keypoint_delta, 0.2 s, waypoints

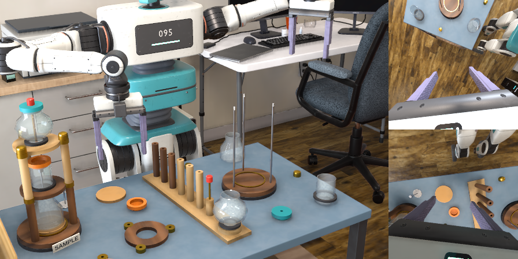R -217 649 1401, 0 100 1, 97 -1 24, 110. L 354 451 1697, 0 100 0, -86 0 51, 100. Base. Camera 779, -1 39 92, 100 2 0

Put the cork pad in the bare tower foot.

R475539485502500502495502493 L500500500 B500500500
